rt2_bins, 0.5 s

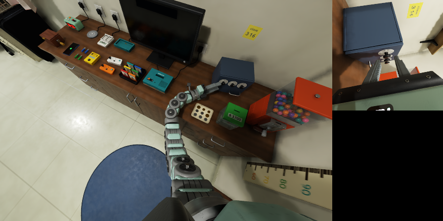R 361 -564 115, -36 -93 11, 11 7 99, 40. Base. Camera 263 -36 742, 28 -23 -93, -64 -76 0

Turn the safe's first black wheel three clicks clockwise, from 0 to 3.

0 119 103 130 127 128 129 162 128 128 128
